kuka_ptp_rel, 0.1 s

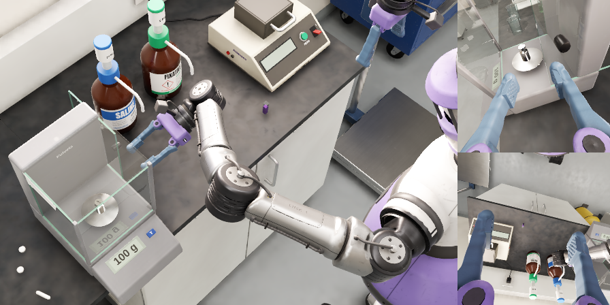R joints 162 0 -111 61 -18 111 -119, 308 10 510, 0 0 -100, 0 100 0, 100. L joints 104 28 -120 73 -130 110 120, 624 416 176, 14 93 -35, 99 -14 3, 44. Torso joints 217. Camera -91 896 1541, 36 -40 -85, -71 -70 3

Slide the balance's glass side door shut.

R: PTP_REL {A1 0.03, A2 0.09, A3 0.00, A4 0.09, A5 0.00, A6 -0.02, A7 0.00}
L: PTP_REL {A1 -0.28, A2 -1.74, A3 0.48, A4 -3.96, A5 0.32, A6 -1.02, A7 -1.91}
